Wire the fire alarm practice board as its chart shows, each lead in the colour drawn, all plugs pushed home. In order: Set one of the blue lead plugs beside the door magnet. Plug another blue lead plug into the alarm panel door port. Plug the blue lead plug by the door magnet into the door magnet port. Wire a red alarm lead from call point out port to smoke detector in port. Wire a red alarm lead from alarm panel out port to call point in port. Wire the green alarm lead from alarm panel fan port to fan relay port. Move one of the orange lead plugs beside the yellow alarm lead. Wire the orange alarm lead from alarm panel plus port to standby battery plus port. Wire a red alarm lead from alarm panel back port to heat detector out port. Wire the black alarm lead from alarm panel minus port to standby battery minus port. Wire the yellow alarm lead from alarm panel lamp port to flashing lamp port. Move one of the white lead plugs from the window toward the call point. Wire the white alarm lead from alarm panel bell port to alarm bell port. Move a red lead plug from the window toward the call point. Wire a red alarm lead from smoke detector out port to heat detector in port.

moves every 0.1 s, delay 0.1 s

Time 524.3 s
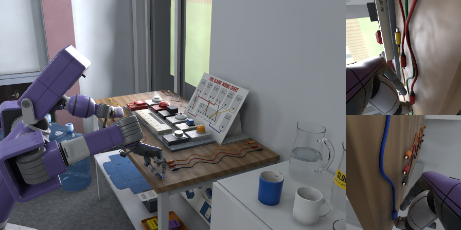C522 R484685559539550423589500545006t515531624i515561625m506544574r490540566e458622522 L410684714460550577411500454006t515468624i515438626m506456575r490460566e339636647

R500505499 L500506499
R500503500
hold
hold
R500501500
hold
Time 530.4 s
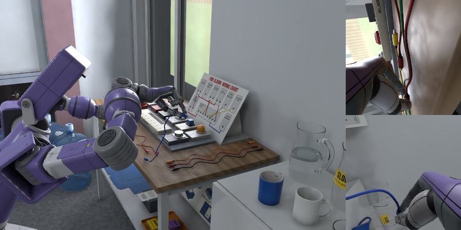C522 R505606527570564468569451554000t515537624i516557626m507545563r490543556e460605456 L411685713460550577411500454000t515464625i516443626m506455563r490456555e339637647

hold
hold
Lt502490497i501510497
Lt501496499i501504499
Lt500501500i500499500
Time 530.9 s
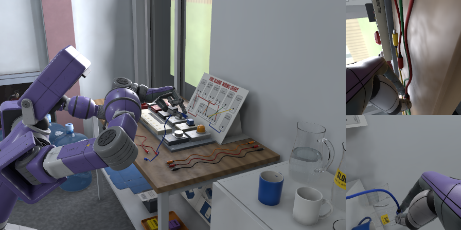C522 R505606527570564468569451554000t515537624i516557626m507545563r490543556e460605456 L411685713460550577411500454000t515464625i516442626m506455563r490456555e339637647

Lt500501500
Lt500502500i500499500
Lt500502500i500498500
Lt500504500i499496500
Lt500503500m500500502r500501503
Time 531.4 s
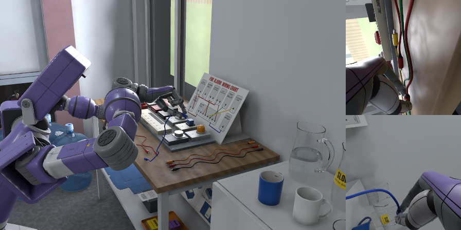C522 R505606527570564468569451554000t515537624i516557626m507545563r490543556e460605456 L411685713460550577411500454004t515467625i516440626m506455563r490456555e339637647

Lt500501499i499498499m500503504r500503506
Li500500499m500500505r500503506
Lm500500504r500502506
Lm500500502r500501505
Lm500499504
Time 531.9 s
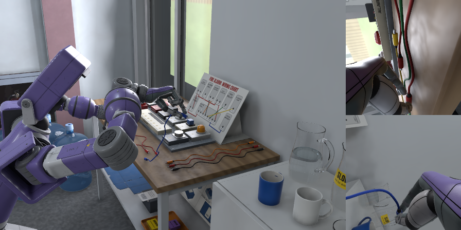C522 R505606527570564468569451554000t515537624i516557626m507545563r490543556e460605456 L411685713460550577411500454007t515469624i515437625m507456568r490460562e339637647

R500501499 L500496500
R501502499501500501500 L500490499m500499503
R502505498502499501500 L502484494m499500502
R502507497502498501500 L506480488
R503510495502498502500 L512479476m500500501
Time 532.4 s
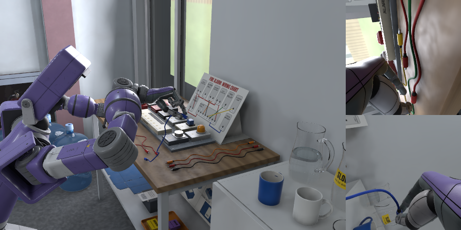C522 R505607527570565469569451553000t515537624i516557626m507545563r490543556e460606456 L411682712460550577411500454007t515469624i515437625m506456572r490460565e338636647

R504513494503497502500 L518483463m500501501
R505514494504497502500 L522485454
R505515494504497503500 L524485449500500500500e519494502
R505515494503496503500 L523486450500500500500m500500501
R505514493503496502500 L523486450
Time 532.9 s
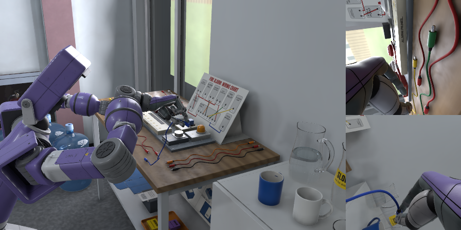C522 R507613524569568475568451554000t515537624i516557626m507545563r490543556e459611449 L419673695461550577411500454007t515469624i515437625m506457574r490460565e344634647

R505514493504497502500 L525486448
R505515493504497503500 L525486448
R505515494504497503500 L524486449e540493495
R505515493504497503500 L524486448e544492492
R505515493504496502500 L524486449500500500500e545492489
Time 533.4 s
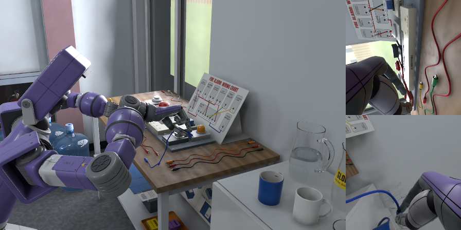C522 R510621521566573485567451555000t515537624i516557626m507545563r490543556e456617442 L433665665461550577411500455007t515469624i515437625m506456574r490460565e361632646

R505515493504496502500 L525486448e547492485
R505514494504497503500 L525485450e547478480
R505515494504497503500 L524486449500501501500e547460474
R505515494503497502500 L523489450e543454467
R504513494503497502500 L523492450e541460462
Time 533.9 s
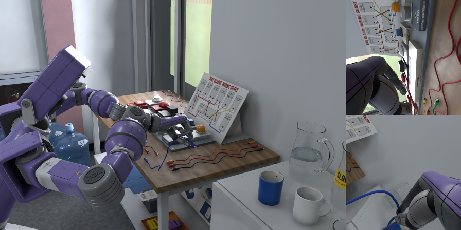C522 R513630518563577494566450555000t515537624i516557626m507545563r490543556e452623435 L446657638462550578410500456007t515469624i515437625m506456574r490460565e386622637

R504512494503497502500 L523502449e541476460
R504510495503497502500 L523510451e538490461
R503510496503498502500 L523516451e537495457
R503510496502498502500 L523518450499501500500e534497454
R503508496502498501500 L523519451e530498452
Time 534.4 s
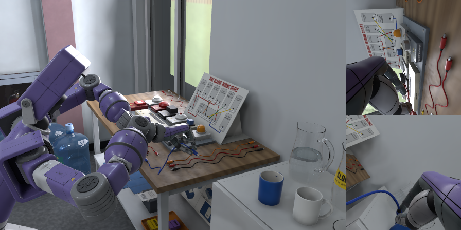C522 R515636516560580502565449556000t515537624i516557626m507545563r490543556e449626430 L458659611461549578410500456007t515469624i515437625m506456574r490460565e407610615

R503508496502498501500 L522519455e526504454
R502506497502498501500 L517525464500501499500e521517466
R502505498e498501498 L511532475e516532482
L505530488e510534494
L502524496e505527500
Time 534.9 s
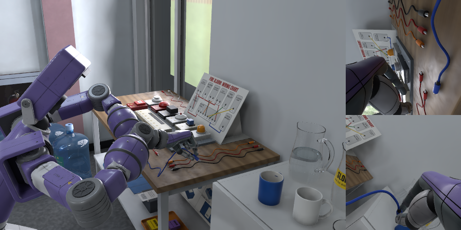C522 R516640514559581506565449557000t515537624i516557626m507545563r490543556e447628427 L468672590462550578410500457007t515469624i515437625m506456574r490460565e421617595

L500513500e501515503
hold
hold
hold
L500504500500501500500
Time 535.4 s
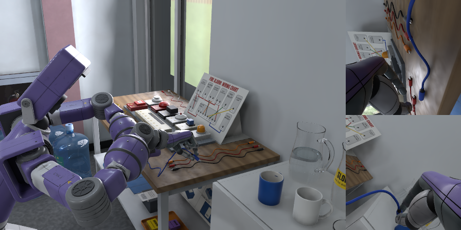C522 R516640514559581506565449557000t515537624i516557626m507545563r490543556e446627427 L469679589463550578410500457007t515469624i515437625m506456574r490460565e422624595

L500507500
L501512500499501500500
L501515500499501500500e501513501
L500515500500501500500e500515503
L500511500500501500500e500513502
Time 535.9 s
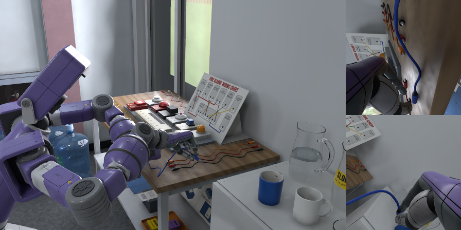C522 R516640514559581506565449557000t515537624i516557626m507545563r490543556e446627427 L469683589464550578409500458007t515469624i515437625m506456574r490460565e422628595

L500507500
L500504500
hold
hold
Lt501498500i501503500m500500499
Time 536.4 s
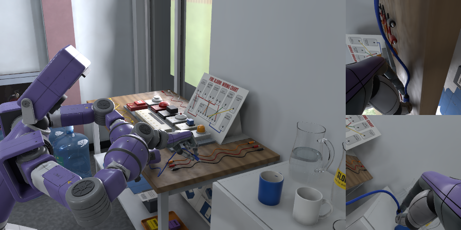C522 R516640514559581506565449557000t515537624i516557626m507545563r490543556e446627427 L469687589465550579409500459007t515469624i515437625m506456574r490460565e422631596

Lt501493498i501508498m500500497r500499498
Lt501488497i502512496r500500497
Lt501492498i502509497m500500497r500500497
Lt501496499i501505498m500500497r500500497
Lt501494499i501507498m500500497r500500497
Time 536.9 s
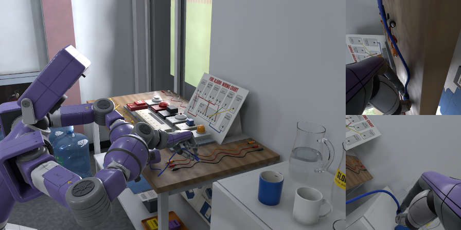C522 R516640514559581506565449557000t515537624i516557626m507545563r490543556e446627427 L469687589465550579409500459000t515464623i516441624m506456571r490460563e422631596

Lt500494498i501508498m500500497r500500497
Lt500493498m500500497r500499497
L500501500t501492498i502509497m500500497r500499497
hold
Lm500500497r500499498
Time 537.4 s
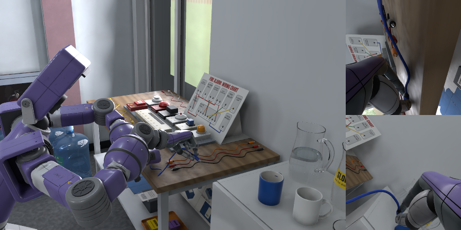C522 R516640514559581506565449557000t515537624i516557626m507545563r490543556e446627427 L469687589465550579409500459000t515464623i516442625m506456567r490459558e422631596

hold
hold
Li501509497m500499499r500499500
R500500501501500501500t501510496i502490496 L500500500t501489496i501511496m500499499
R501500501502501502500t500509497 L500495500i502512496
R501500502503503504500i501491497 L500487500t501491497i501510497e499484500
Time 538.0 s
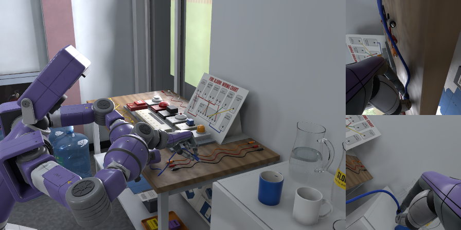C522 R516640514558581506565449556000t515537624i516557626m507545563r490543556e446627427 L469687589465550579409500459000t515464623i516442625m507455563r490457556e422631596

R502501504505504507500t501509498i501492498 L501477501499500499500t501495499i501506499e498474500
R503501506507505509500t501508498 L502472501497499498500t501497499i501504499e496469501
R503502508508505509500m500499501 L503473502493498495500m500500501r500500501e494472505
R503503509508505509500i501492497r500499501 L505477503490497493500m500500502e492479511
R504502509507504508500 L507481505487496491500t500495499i500505499
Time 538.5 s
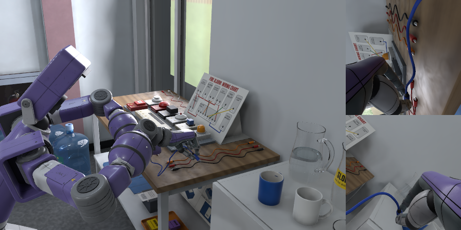C522 R517641516550586510574452548000t514537625i516558626m507545563r490543556e449626430 L470677589465554577409501459001t516464624i516442625m507455563r490457556e421619597

R504503509506504507500m500500501 L508484505486495489500
R504502509506504507500 L508484505485495488500
R504503509506504508500 L507485505484495488500t500494499i501506498r500501501
R504503509506503507500r500500501 L507485506484496488500
R504503509506504507500 L507485506485495488500
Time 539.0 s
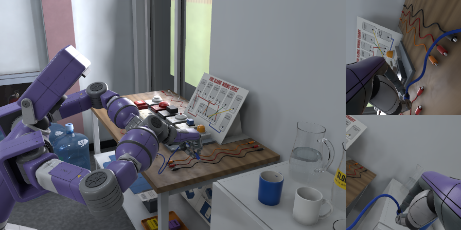C522 R518642522537591519584459535000t514537625i516558626m507544565r490542557e453625435 L474668591474579555414506450001t515464624i516442625m507455565r490457557e415615606

R503502509506504507500 L507486506485495488500e486496519
R503503509506504507500 L507486506485495488500
R503503509506503507500 L507486506485496488500
R504503510506504508500 L508487506484496488500
R505504513506504508500 L510488507484495488500
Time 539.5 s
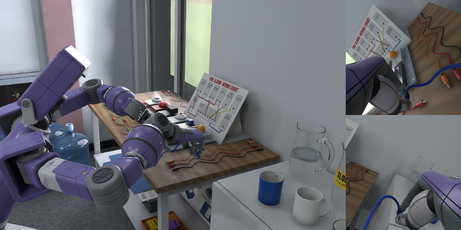C522 R520644527527593526591466526000t514537625i516558626m507544565r490542558e456625440 L478661593488594532420509441001t515464624i516442625m507455565r490458558e408614616

R506505517506504507500 L514491508485495489500
R508507522506504507500 L520494510485495488500
R509509527507504508500 L524496513485495488500
R510510529507504508500 L526498514485496488500t501493498i501506498
R510510530507504507500 L527499514484496488500t501491497i501508498
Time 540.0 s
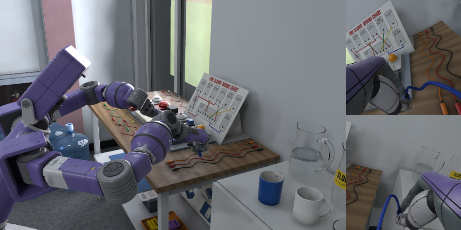C522 R523647538514592536597479515000t514537625i516558626m507544565r490542558e462626449 L488656597509600501428507431001t515464624i516442625m507455565r490458558e404619623

R510510531506504507500e511500529 L527499513485495488500t502490496i502509497m500500499r500499499
R510510531506504507500e509499528 L527499513485495488500t502489496i502511496
R509509529507504507500t502508498 L527500512485495488500t502488496i502513495m500500499r500499498
R508509525506504506500t502510497i501491497r500500499 L523500511487496489500t502487495i502514495m500500499
R506506519504503505500t502507498i501493498 L517500508491497492500i502513495
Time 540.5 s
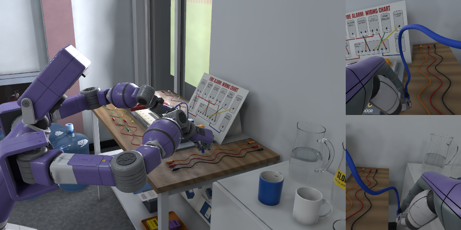C522 R528652554504589546600492506000t515536625i516558626m507544565r490542558e467627464 L503655603531592475435501424000t516464624i516442625m507455564r490457557e403626625

R504503512502502503500 L510500506495498495500
R501501504 Lt501491497i501509497
Rr500500501 L501500500499500499500t500495499i500505499
Lm500500501r500500501
Li501506498r500501501
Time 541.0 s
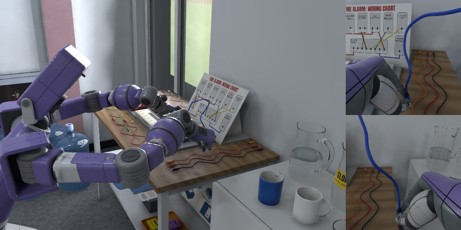C522 R529654560501587549600497502000t515537625i516558626m507544565r490542557e468628470 L509655605539586468438499422000t516464624i516442625m507455563r490457556e403629625

Lr500501502
hold
B500503500
B500507500
B500511500
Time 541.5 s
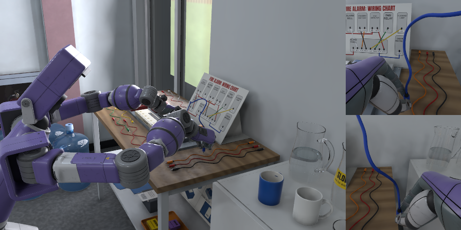C522 R529654560502587549600497502000t516537625i516558626m507544565r490542558e468628470 L509655605539586467437499422001t515464624i516442625m507455564r490458558e403629625

B500515500
B500519500
B500523500
B500526501
B500528501
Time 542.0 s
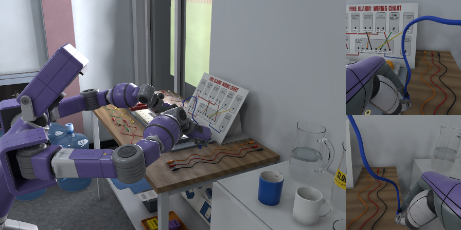C522 R525654568502587549600497502000t515537625i516558626m507544565r490542558e464628478 L505655613539586468437499422001t515464624i516442625m507455564r490458558e399629633

B500530500
B500533500
B500536500
Rt500507498m500500501 B499537500
B499539500
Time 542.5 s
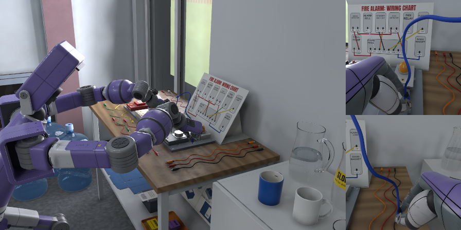C522 R518654583501587549600497503000t515537625i516558626m507544565r490542558e457628493 L497655628539586468438499422001t515464624i516442625m507455564r490458558e392629648

B500539501
B500538501
B500538500
L500500499 B500539500
B500538500
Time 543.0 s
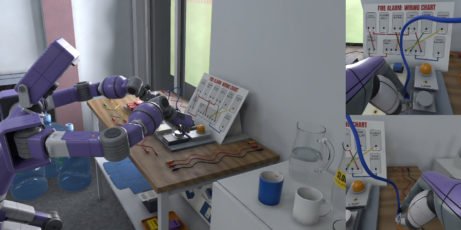C522 R509654602501587549600497503000t515537625i516558626m507544565r490542558e448628511 L488655647539586468438499422001t515464624i516442625m507455564r490458558e382629667

B500536501
B500535500
B500531500
B500528500
B500526501
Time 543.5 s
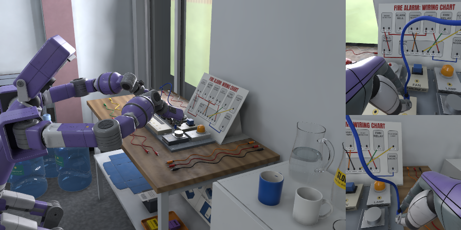C522 R500654619501587549600497503000t515537625i516558626m507544565r490542558e439628529 L479655664539586467438499422001t515464624i516442625m507455564r490458558e374629684

B500524500
B499520500
B499516500
B500512500
B500508500
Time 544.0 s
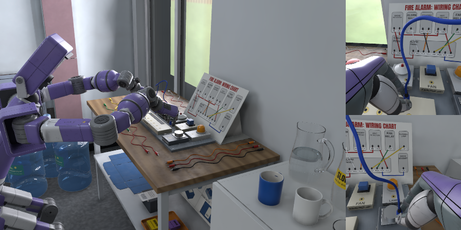C522 R495654629501587549600497503000t515537625i516558626m507544565r490542558e434628539 L473655674539586467438499422001t515464624i516442625m507455564r490458558e368629694

B500504500
hold
hold
hold
hold
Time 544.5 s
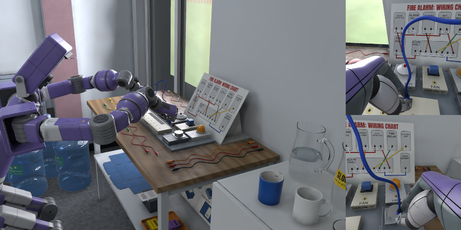C522 R493654632501587549600497503000t515537625i516558626m507544565r490542558e433628541 L472655677539586468438499422001t515464624i516442625m507455564r490458558e367629696

hold
hold
hold
R500504498t500508497i501492497 L501504498t501492497m500501501
R501509496t500509497i501491497m500500499r500500499 L501509496i501507498r500500499
R502514494t501509497 L501514494m500500499
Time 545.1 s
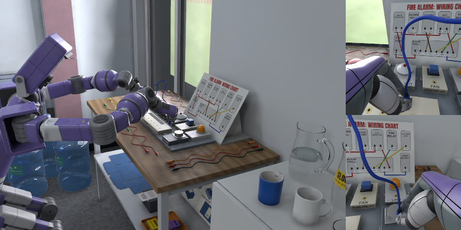C522 R493655631501587549600497503000t515537624i516558626m507544565r490542558e433628541 L472656676539586468438499422000t516464624i516441625m507456565r490458558e367630696

R501516494m500500498 L502516494i501508498r500499499
R501514496501500500500r500501499 L501514496t500493498
R500511498 L500511498
R500506500 L500506499
R500502500
